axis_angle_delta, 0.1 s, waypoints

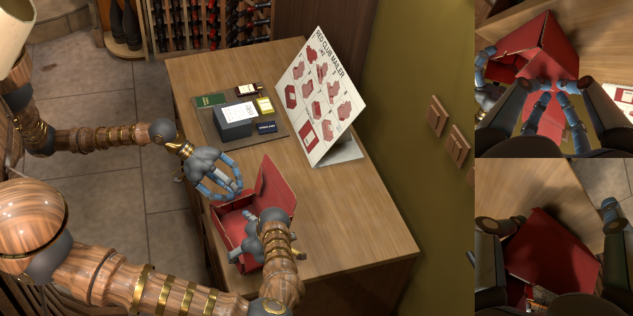R 607 -116 853, 1 29 -96, -100 5 0, 138, tips 0 -81 179, 121 0 175, 2 77 179, -123 0 175. L 605 76 920, 56 -56 -60, -7 70 -71, 23, tips 0 21 179, 19 -1 178, 0 -21 179, -20 0 179. Base. Camera 224 -901 2329, 24 59 -77, 93 -38 0

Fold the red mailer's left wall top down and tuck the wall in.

right position: 0.0 0.1 0.1; rotation: 0.30 0.19 -0.94 0.1; gripper: 12.4; thumb: 0.0 1.8 -0.1; index: 0.0 0.0 0.0; middle: -0.3 -2.3 -0.2; ring: -0.6 0.0 -0.4
left position: 0.0 -0.1 -0.1; rotation: -0.42 -0.32 0.85 0.1; gripper: 2.2; thumb: 0.0 0.0 0.0; index: 0.9 0.0 0.5; middle: 0.0 0.0 0.0; ring: 0.0 0.0 0.0
base: 0.0 0.0 0.0
